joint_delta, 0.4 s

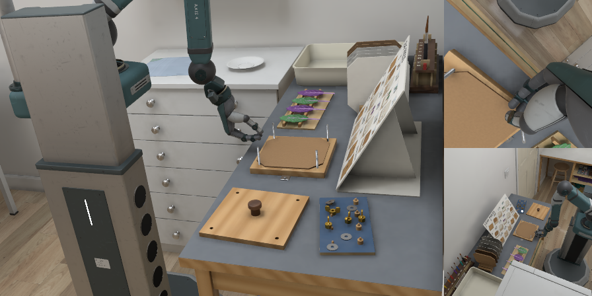R joints 74 43 141 -33 -163, 149 -400 60, 7 -90 -42, 12 43 -89, 5, tips 15 38 123, 20 57 124, 4 59 124. Torso joints 723. Base. Camera -1176 -848 711, 83 35 -44, 33 -93 -12

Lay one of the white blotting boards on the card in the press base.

R495359486782498506t500496501i501502501m500501501 B500500500
